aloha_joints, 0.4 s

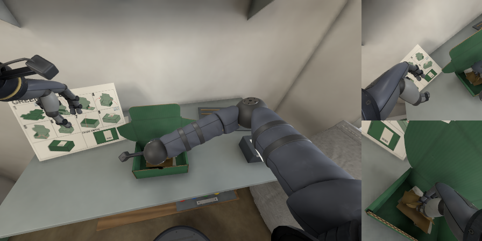R joints 82 11 -106 110 39 -85 106, 456 45 889, 0 0 -100, 100 3 0, 0, tips 15 40 125, 21 54 126, 4 50 127, -12 48 122, -28 50 109. L joints 83 61 -47 128 76 -104 57, 446 250 1175, 0 0 -100, -100 0 0, 40, tips 15 -19 124, 24 -74 125, 6 -74 125, -10 -40 66, -21 -39 60. Torso joints 713. Base. Camera 130 -13 1428, 70 -11 -70, -16 -99 0
[1.451, 1.071, -0.823, 2.236, 1.328, -1.819, 1.002, 0.41, 0.015, -0.019, 0.124, 0.024, -0.074, 0.125, 0.006, -0.074, 0.125, -0.010, -0.040, 0.066, -0.021, -0.039, 0.060, 1.428, 0.199, -1.852, 1.925, 0.687, -1.485, 1.852, 0.00, 0.015, 0.040, 0.125, 0.021, 0.054, 0.126, 0.004, 0.050, 0.127, -0.012, 0.048, 0.122, -0.028, 0.050, 0.109, 0.713, 0.000, 0.000, 0.000]

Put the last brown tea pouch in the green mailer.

[1.451, 1.071, -0.823, 2.236, 1.328, -1.819, 1.002, 0.42, 0.015, -0.019, 0.124, 0.024, -0.074, 0.125, 0.006, -0.073, 0.125, -0.010, -0.040, 0.066, -0.021, -0.039, 0.060, 1.412, 0.196, -1.863, 1.913, 0.670, -1.476, 1.855, 0.48, 0.015, 0.016, 0.124, 0.021, 0.078, 0.125, 0.004, 0.075, 0.125, -0.013, 0.076, 0.122, -0.028, 0.078, 0.110, 0.714, 0.000, 0.000, 0.000]
